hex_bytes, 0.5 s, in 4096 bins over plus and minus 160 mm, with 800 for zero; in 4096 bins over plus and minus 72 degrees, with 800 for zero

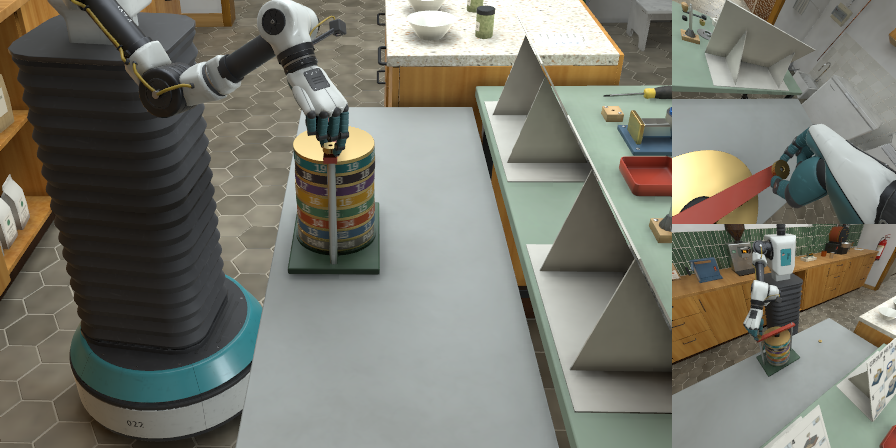R -24 610 1217, 1 100 1, 59 0 -81, 11, tips 16 30 124, 15 66 125, 6 45 63, -10 41 57, -22 41 51. Base. Camera 878, -1 54 84, 100 2 0

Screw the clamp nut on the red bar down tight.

7FD801806802802DE9FFF7F980A7F480C7EC7FD8008008008058167F5800800800800800800
